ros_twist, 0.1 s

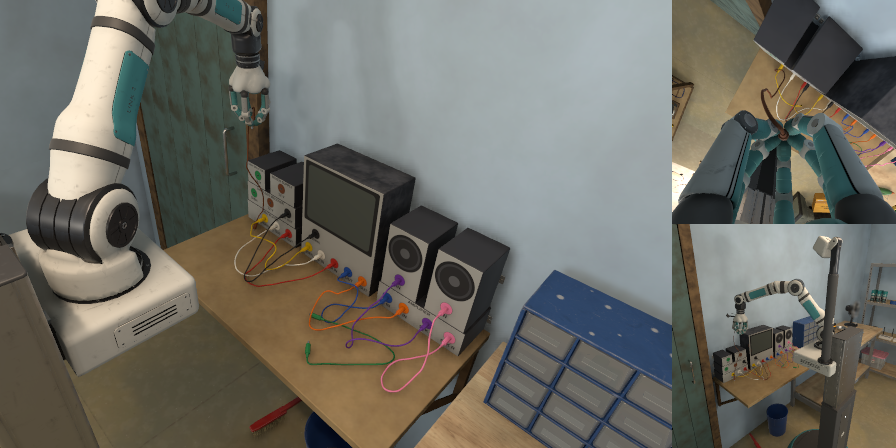R 604 313 419, 7 3 -100, -33 -94 -6, 10, tips 0 -16 144, 14 -5 144, 7 8 145, -8 11 144, -10 -4 145. Base. Camera -96 -623 853, 63 55 -55, 69 -72 7

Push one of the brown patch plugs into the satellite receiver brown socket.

twist: {linear: {x: -0.002, y: -0.004, z: -0.010}, angular: {x: 0.00, y: 0.00, z: 0.00}}
gripper: {position: 0.000}
thumb: {thumb_x: 0.000, thumb_y: 0.000, thumb_z: 0.009}
index: {index_x: 0.000, index_y: 0.000, index_z: 0.000}
middle: {middle_x: 0.000, middle_y: 0.000, middle_z: 0.000}
ring: {ring_x: 0.000, ring_y: 0.000, ring_z: 0.000}
little: {little_x: 0.000, little_y: 0.000, little_z: 0.000}
cmd_vel: {linear: {x: 0.000, y: 0.000}, angular: {z: 0.00}}
